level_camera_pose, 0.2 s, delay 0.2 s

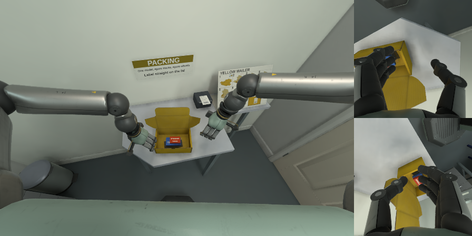R 156 569 343, -26 97 1, -35 -8 -93, 22, tips 0 -20 145, 23 19 147, 0 19 147, -23 19 147. L -171 610 298, 6 99 12, -96 2 28, 76, tips 0 48 145, 23 -46 147, 0 -46 147, -23 -46 147. Base. Head 1 53. Camera 1565, 0 80 60, 100 0 0
R539642336474597501465492407022t500500500i500500500m500500500r500500500 L457653324506599512404502528076t500500500i500500500m500500500r500500500 B500500500 E500500

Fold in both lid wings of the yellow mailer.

R537641338473596501467492406022 L457651327508599512408503538075t500499500i500501500m500501500 B501500500
